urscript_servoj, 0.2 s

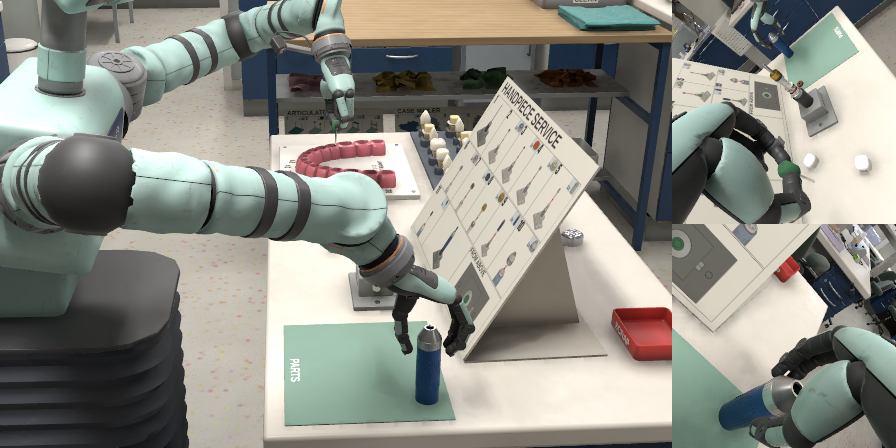R joints 118 94 -117 112 -118 49 -142, 532 -357 76, 0 0 -100, 100 0 0, 37, tips 12 14 104, 20 64 105, 5 64 105. L joints 85 71 -46 113 131 -84 18, 455 128 185, 0 0 -100, -34 94 0, 4, tips 15 -27 90, 16 -48 92, 5 -38 54. Torso joints 209. Base. Camera 367 -1280 642, 6 91 -40, 100 -6 0
servoj([2.0578, 1.6395, -2.0436, 1.9575, -2.0557, 0.8536, -2.4731]) # right
rq_move(138) # right
set_thumb([0.012, 0.014, 0.104]) # right
set_index([0.020, 0.064, 0.105]) # right
set_middle([0.005, 0.064, 0.105]) # right
servoj([1.4768, 1.2409, -0.8048, 1.9769, 2.2932, -1.4619, 0.3142]) # left
rq_move(244) # left
set_thumb([0.015, -0.027, 0.090]) # left
set_index([0.016, -0.048, 0.092]) # left
set_middle([0.005, -0.038, 0.054]) # left
set_torso([0.209])
set_base([0.000, 0.000, 0.0000])

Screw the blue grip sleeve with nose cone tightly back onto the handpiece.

servoj([2.0374, 1.6344, -2.0452, 1.9598, -2.0766, 0.8331, -2.4461]) # right
rq_move(139) # right
servoj([1.4768, 1.2416, -0.8045, 1.9778, 2.2935, -1.4617, 0.3145]) # left
rq_move(255) # left
set_thumb([0.015, -0.030, 0.089]) # left
set_index([0.016, -0.044, 0.089]) # left
set_middle([0.005, -0.037, 0.054]) # left
set_base([0.000, 0.000, 0.0003])
